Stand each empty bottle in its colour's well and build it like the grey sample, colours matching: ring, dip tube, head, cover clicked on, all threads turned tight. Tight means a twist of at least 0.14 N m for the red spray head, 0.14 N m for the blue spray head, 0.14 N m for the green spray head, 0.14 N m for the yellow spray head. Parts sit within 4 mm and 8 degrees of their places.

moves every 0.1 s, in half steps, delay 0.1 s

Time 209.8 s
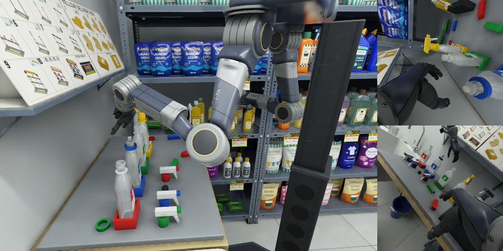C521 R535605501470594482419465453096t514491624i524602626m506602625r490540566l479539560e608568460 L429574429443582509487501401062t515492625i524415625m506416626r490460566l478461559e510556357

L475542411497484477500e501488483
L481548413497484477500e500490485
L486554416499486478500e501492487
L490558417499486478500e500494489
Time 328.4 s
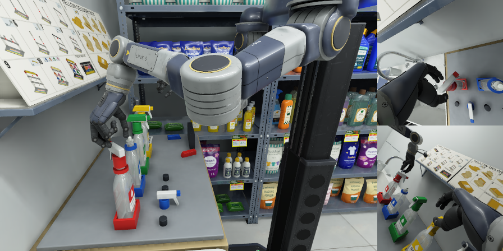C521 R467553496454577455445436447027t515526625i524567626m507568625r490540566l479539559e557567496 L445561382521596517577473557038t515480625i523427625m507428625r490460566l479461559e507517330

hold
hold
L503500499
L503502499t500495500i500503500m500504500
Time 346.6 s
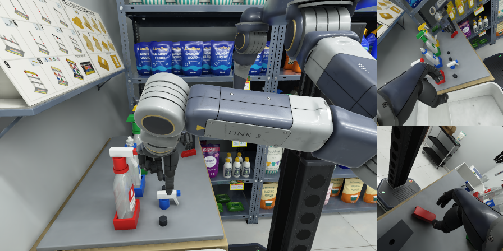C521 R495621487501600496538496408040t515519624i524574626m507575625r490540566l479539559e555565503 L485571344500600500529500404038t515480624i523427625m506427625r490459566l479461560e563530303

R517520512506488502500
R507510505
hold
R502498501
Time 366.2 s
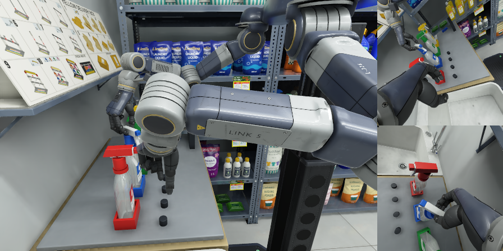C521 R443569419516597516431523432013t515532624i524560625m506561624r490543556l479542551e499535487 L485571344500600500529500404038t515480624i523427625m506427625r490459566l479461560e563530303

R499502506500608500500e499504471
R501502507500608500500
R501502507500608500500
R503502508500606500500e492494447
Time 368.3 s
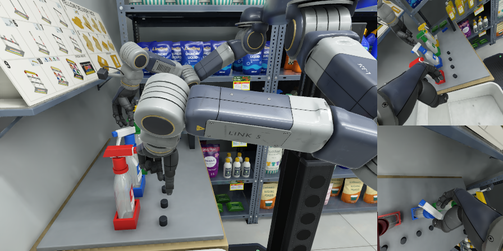C521 R442563419518598487421522557036t515521624i524572625m506572625r490541560l478540554e497532472 L485571344500600500529500404038t515480624i523427625m506427625r490459566l479461560e563530303

R502498496498400499500r500500502l500500502
R503498497498398499500r500500502
R505498498500396500500
R505500498500396500500r500500502l500500502e500490530
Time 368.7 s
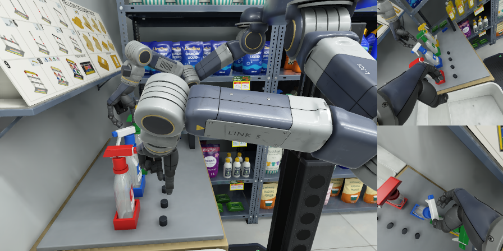C521 R442562419523597502403523490037t514520624i524573625m506573626r490541565l478539557e498533482 L485571344500600500529500404038t515480624i523427625m506427625r490459566l479461560e563530303

R505500498499398502500
R506498501499398502500l501500501
R506498501500396500500
R506498501500398500500
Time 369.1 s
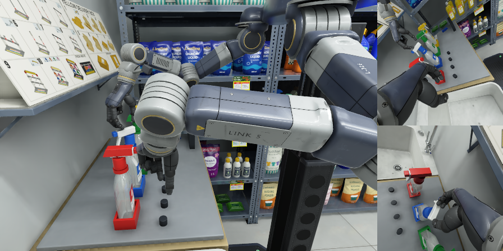C521 R443562418514597518438523425037t514520624i524573625m506573626r490541566l478539559e497531486 L485571344500600500529500404038t515480624i523427625m506427625r490459566l479461560e563530303

R508500501500398500500
R509500504500396500500
R509498504500396500500
R509498504500398500500
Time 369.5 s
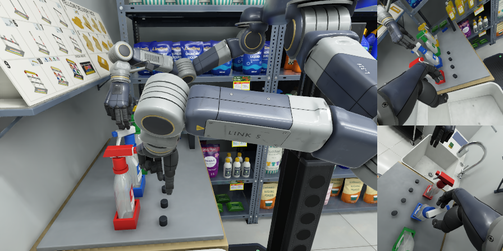C521 R443562418498597523509523403037t515520624i524573625m506573626r490541566l479539559e494525482 L485571344500600500529500404038t515480624i523427625m506427625r490459566l479461560e563530303

R507498505500408500500e483454453
R506498507500422500500e487458460
R504498506498454499500
hold
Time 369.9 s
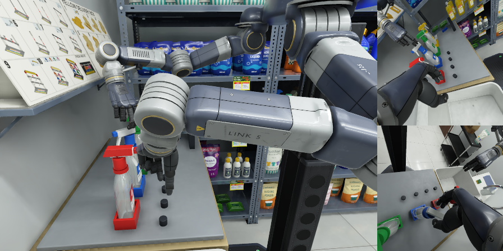C521 R444562419484597517568523431037t515520624i524573625m506573626r490541566l479539559e490517472 L485571344500600500529500404038t515480624i523427625m506427625r490459566l479461560e563530303

R503500503499498502500
R503498503
hold
R501502503502502501500t500504500i500496500m500495500
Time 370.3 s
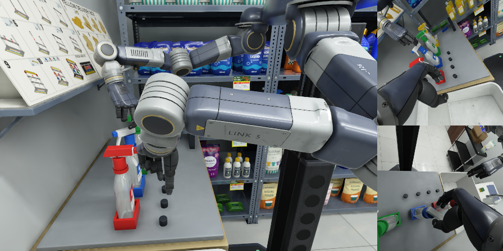C521 R444562419483597515573523436037t515520624i524573625m506573626r490541566l479539559e490516472 L485571344500600500529500404038t515480624i523427625m506427625r490459566l479461560e563530303

R501514503505506504500t500505500
R500526504508510508500t500505500i500495500m500494500
R502530505505508504500t500504500i500495500m500494500
R502528505501504503500t500504500i500496500m500494500
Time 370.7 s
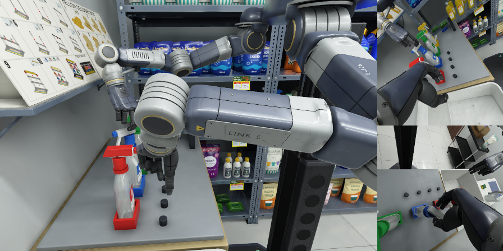C521 R443565419481596519570527433028t515525624i524569625m506568626r490541566l479539559e490518472 L485571344500600500529500404038t515480624i523427625m506427625r490459566l479461560e563530303

R503516503t500504500i500495500m500494500
R503508503500504500500t500504500i500495500m500494500
R502502501500524500500t500504500i500495500m500494500
R502500501500550500500t501500500i500495500m500500499
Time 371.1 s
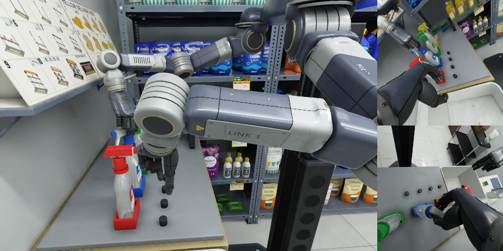C521 R443569419481596520567528432018t515528625i524563625m506561626r490541566l479539559e491520472 L485571344500600500529500404038t515480624i523427625m506427625r490459566l479461560e563530303

R499500502500578500500i500495500m500501499
R498502504499598502500t501501499i500495500e514532543
R498500504499606502500
R499500502498608499500t502514497i499497498m499494498r500500498
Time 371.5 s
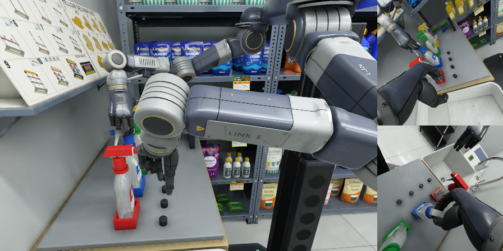C521 R443570419493596528522528407018t514526625i524557626m507562625r490541566l479539559e493525479 L485571344500600500529500404038t515480624i523427625m506427625r490459566l479461560e563530303

R499500502498608499500t503525493i498493497m499489496r500500497l500500497
R498500504500608500500t504532489i497488495m499486494e514522519
R498500504500608500500t504529489i497487494m499485493r500500497
R500500504500608500500i497486494r500500497l501500498
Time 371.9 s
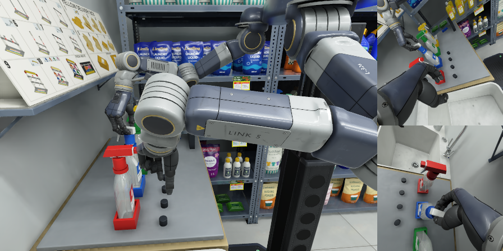C521 R443570419515596523448528419015t514530624i524557625m506561626r490541564l479539557e497532485 L485571344500600500529500404038t515480624i523427625m506427625r490459566l479461560e563530303

R502500505500608500500l501501498
R501500507500608500500r500500497l501501498
R503498508500608500500t503528489l500500498e496498468
R504500506501606498500i498485494r499500497l500500498
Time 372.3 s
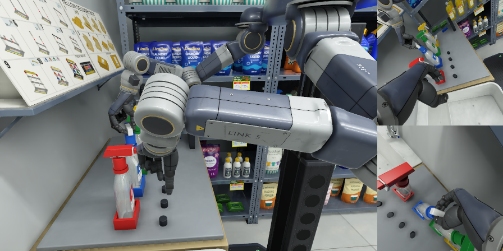C521 R443570419527596505405527482014t515530624i523557625m505561625r491541561l479540555e499536483 L485571344500600500529500404038t515480624i523427625m506427625r490459566l479461560e563530303

R504500506501596498500
R505498504500582500500r500501498l500501498
R504498502500548500500
R503498503500516500500
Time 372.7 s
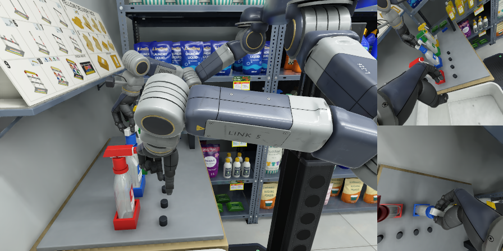C521 R443570419523596486417527549014t514530624i524557625m505561625r490541558l479541552e499535475 L485571344500600500529500404038t515480624i523427625m506427625r490459566l479461560e563530303

R503498503m500485493r499501499l500501499
hold
hold
Rt502528489r500501499
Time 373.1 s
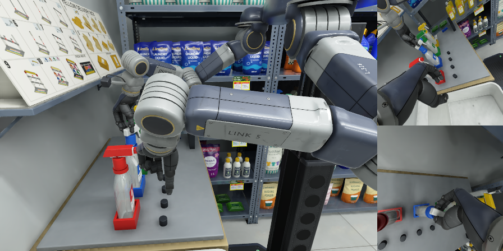C521 R443570419522596484421527555014t515530624i524557625m506561625r490542557l478542551e499535474 L485571344500600500529500404038t515480624i523427625m506427625r490459566l479461560e563530303

hold
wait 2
R504496502t501521493i497489496m500489495
R504494502t500507498i499496499m500496498
R502494501t500499500i500501500m500501500
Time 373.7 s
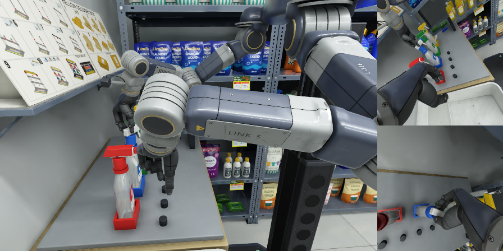C521 R443570419522596484421527555014t515530624i524557625m506561625r490543556l478542551e499535474 L485571344500600500529500404038t515480624i523427625m506427625r490459566l479461560e563530303

R501492503t500498500i501502500m499502500
R503480503t500497500i500503500m500503500
R503468503500496500500t500497500i500504500m500504500
R501466503500476500500t500491500i500513500m500510500r500500503l500498504e487480510
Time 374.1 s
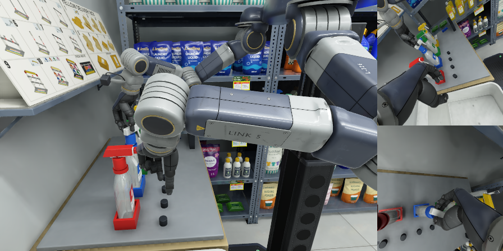C521 R443568419522596484421527555019t515527625i525560626m506563626r490543556l478542551e498534473 L485571344500600500529500404038t515480624i523427625m506427625r490459566l479461560e563530303

R502470501500452500500t500494500i500512500r500499504l500499503e489482521
R502482501500426500500r500498507l501498506e494490530
R503494499501408498500r500499504l500499503e500498535
R503498499500400500500t501500500r500501503l500500503
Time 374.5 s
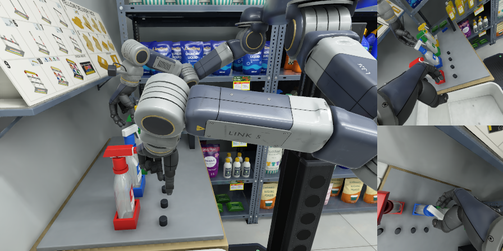C521 R443562419526596493407527525037t514520625i524572626m506573626r490541560l478540555e496531478 L485571344500600500529500404038t515480624i523427625m506427625r490459566l479461560e563530303

R503498499500396500500r500500502l500500502
R503500499500396500500r500500502
R503500499498398499500i499500500e496486515
R504498500498398499500r500499501l501500501
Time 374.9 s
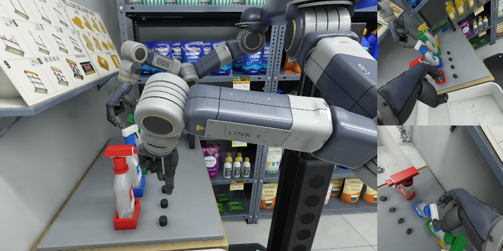C521 R443562419524596514416528453038t515520625i524573626m506573626r490541564l478539558e497531484 L485571344500600500529500404038t515480624i523427625m506427625r490459566l479461560e563530303

R506498501500398500500r500499501
R506498501499396502500
R508500501499396502500r500500501l500500501
R507500503500398500500
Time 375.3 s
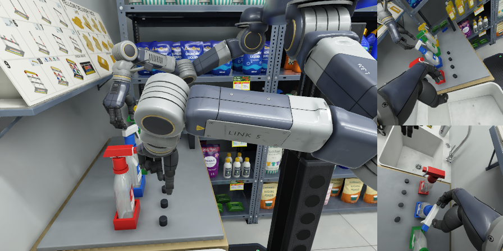C521 R443562419508596527473528408038t515520625i523573626m506573626r490540565l479539559e495527483 L485571344500600500529500404038t515480624i523427625m506427625r490459566l479461560e563530303

R507498503500398500500e481460463
R507498505500396500500e482456460
R507498505500398500500
R507498505500408500500
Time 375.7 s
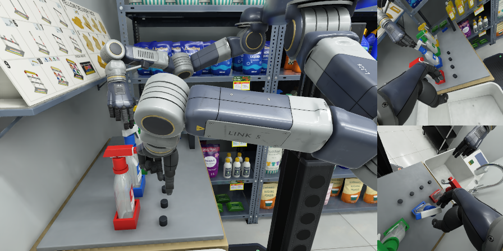C521 R443562419487596525545528415038t515520625i523573626m506573626r490540566l479539560e491519476 L485571344500600500529500404038t515480624i523427625m506427625r490459566l479461560e563530303

R505498504500422500500
R505498504500454500500
hold
R502500505
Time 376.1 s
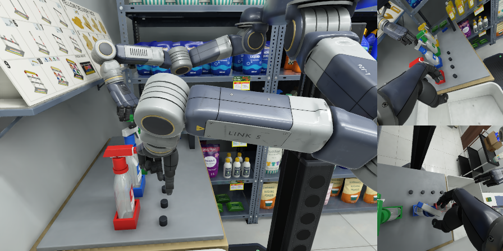C521 R443562418476596514583528452038t515520625i523573626m506573626r490540566l479539560e490514468 L485571344500600500529500404038t515480624i523427625m506427625r490459566l479461560e563530303

hold
R503502503499498502500t500505500i500495500m500495500
R503518503499490502500
R503534503498486499500t500505500i500494500m500494500
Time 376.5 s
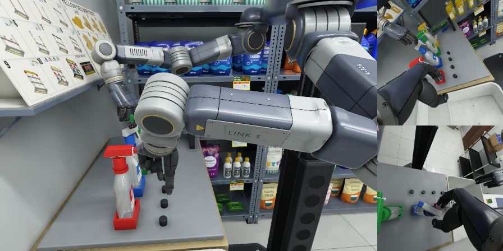C521 R443562419476596514584528453036t515521625i523572626m506572626r490540566l479539560e490514468 L485571344500600500529500404038t515480624i523427625m506427625r490459566l479461560e563530303

R503536503498490499500t500505500i500494500m500494500
R503528503t500504500i500494500m500494500
R503516503t500505500i500494500m500494500
R503506503500504500500t500505500i500494500m500494500
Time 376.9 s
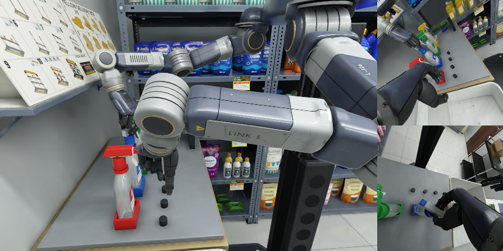C521 R443569419475596511587528459021t515528625i523564626m506564626r490540566l479539560e491517467 L485571344500600500529500404038t515480624i523427625m506427625r490459566l479461560e563530303

R504502502500524500500t500502500i500494500m500494500
R502502501500550500500t500506498i500497499m500497498
R499502502500578500500t502518494i499494497m500493496r500500497l500500498e506522537
R499500502499598502500t504529489i498491495m499489494l501500497
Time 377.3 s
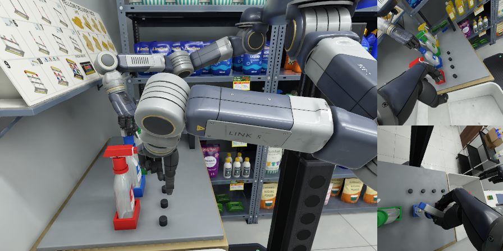C521 R443570419478596516578528443016t514528625i524558626m506560626r490540566l479539560e491519469 L485571344500600500529500404038t515480624i523427625m506427625r490459566l479461560e563530303

R499500502499606502500t504529488i498488495m499487493r500500497
R499500502500606500500t504528489m499486494r500500497l501501497
R499498502500606500500r500500497e516528538
R499500502500608500500r500500497l500500498
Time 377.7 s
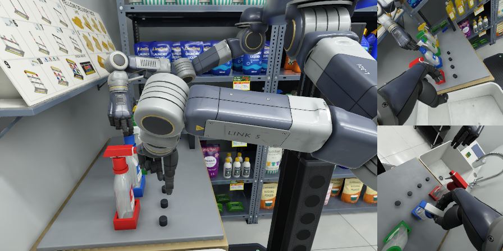C521 R443570419495596527517528405014t515531624i524559625m506560625r490540562l479540556e494527479 L485571344500600500529500404038t515480624i523427625m506427625r490459566l479461560e563530303

R498500504500608500500r500500497l500500498
R498498504500608500500
R500500504500608500500r500501497l500501498
R501500507500606500500e504510495
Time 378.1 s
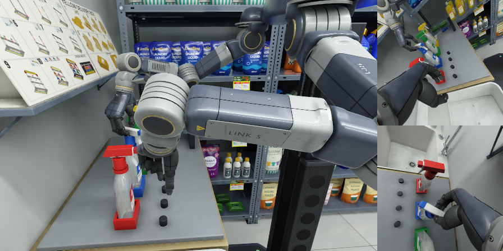C521 R443570419516596522443528422014t515531624i524559625m507560625r490540559l479540554e498533485 L485571344500600500529500404038t515480624i523427625m506427625r490459566l479461560e563530303

R502500505500606500500
R502498505500608500500r499501499l500501498
R502500505501608498500
R502500505501606498500e492494457
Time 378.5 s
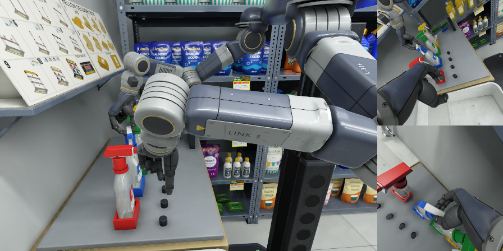C521 R443571419527596504405527487014t515531624i524559625m507560625r490541557l478541552e499536482 L485571344500600500529500404038t515480624i523427625m506427625r490459566l479461560e563530303

R505500504500596500500r500501499
R505500504500580500500
R505500504501548498500
hold
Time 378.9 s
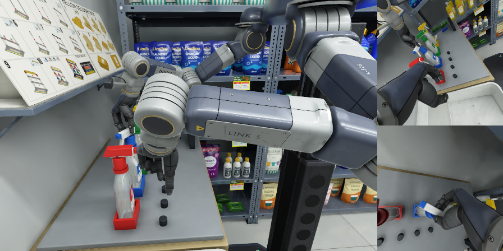C521 R443571419522596486419527553014t515531624i524559625m507560625r490542556l478542551e499535474 L485571344500600500529500404038t515480624i523427625m506427625r490459566l479461560e563530303

R504498502498502499500
hold
hold
Rt503521493i498490497m499489495
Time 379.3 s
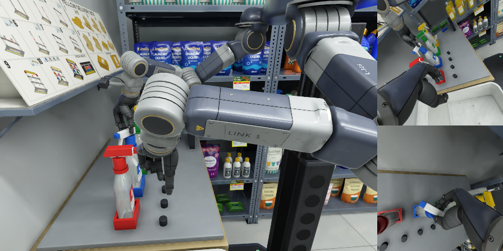C521 R443571419522596484424527559014t515531624i524559625m507560625r490543556l478542551e498535473 L485571344500600500529500404038t515480624i523427625m506427625r490459566l479461560e563530303

R504496502t501507498i499497499m500496499
R503494503t500499500i500501500m500501500
R501492503t500498500i500502500m500502500
R501480503t500498500i500503500m500503500
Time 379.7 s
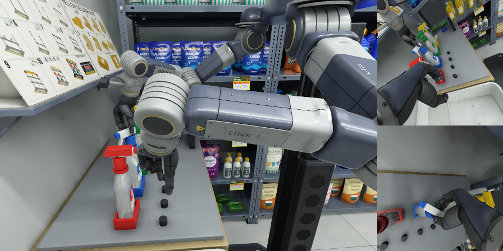C521 R443570419522596484423527558017t515529624i524560625m507562626r490543556l478542551e498535473 L485571344500600500529500404038t515480624i523427625m506427625r490459566l479461560e563530303

R503468503500496500500t500497500i500504500m500504500
R504466502500476500500t500491500i500510500m500510500r500500503l500498504
R502470501500452500500t500493500i500509500r500499504l500499503
R500482500500426500500i500507500r500498507l501498506e495488533
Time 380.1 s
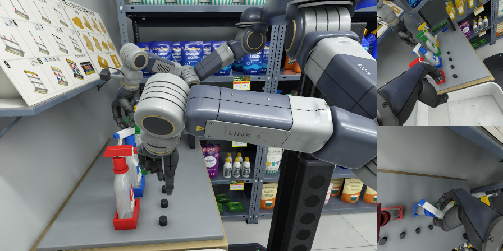C521 R443564419524596487417527548030t515523624i524568625m507569626r490542558l478541553e497533473 L485571344500600500529500404038t515480624i523427625m506427625r490459566l479461560e563530303

R501494498500408500500r500499504l501499503e498492540
R503498499500400500500r500500504
R503500499500396500500r500500502l500500502
R503500499500396500500r500500502
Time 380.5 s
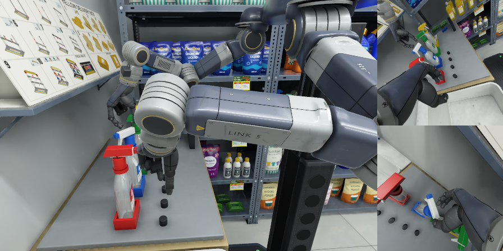C521 R443563419527596505405528484037t515520624i524573625m507573626r490541563l479539556e497532481 L485571344500600500529500404038t515480624i523427625m506427625r490459566l479461560e563530303

R505498498500398500500r500500502
R506498501500398500500l500500502e492482509
R506498501500396500500r500499501
R506498502500396500500l501500501
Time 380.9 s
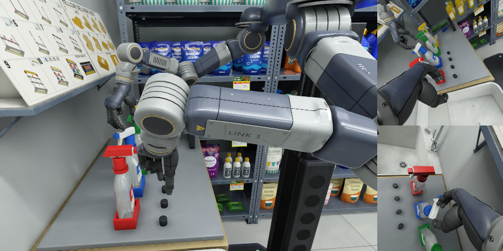C521 R443563419516596523444528422037t515520624i524573625m507573626r490541565l478539559e496530484 L485571344500600500529500404038t515480624i523427625m506427625r490459566l479461560e563530303

R506498501498398499500
R508500501498398499500
R507500503499396502500
R507498505499396502500
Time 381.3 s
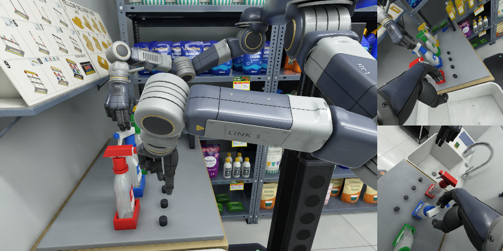C521 R443563419496596527515528405037t515520624i524573625m507573626r490540566l479539560e493524480 L485571344500600500529500404038t515480624i523427625m506427625r490459566l479461560e563530303

R507498505500398500500
R507498505500408500500e485458454
R505498504500424500500e491464461
R502498505500454500500
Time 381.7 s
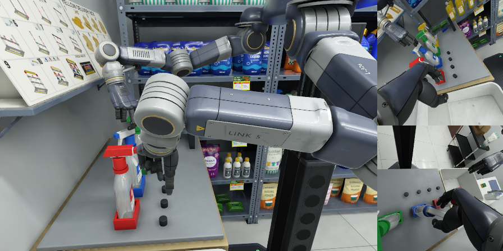C521 R443563419479596517574528438037t515520624i524573625m507573626r490540566l479539560e490517472 L485571344500600500529500404038t515480624i523427625m506427625r490459566l479461560e563530303

hold
hold
hold
hold
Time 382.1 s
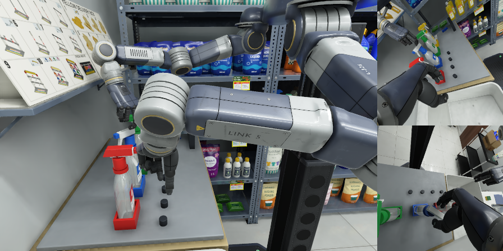C521 R443563419477596514581527449037t515520624i524573625m507573626r490540566l479539560e490514469 L485571344500600500529500404038t515480624i523427625m506427625r490459566l479461560e563530303

hold
R505500504
hold
R503500503
hold
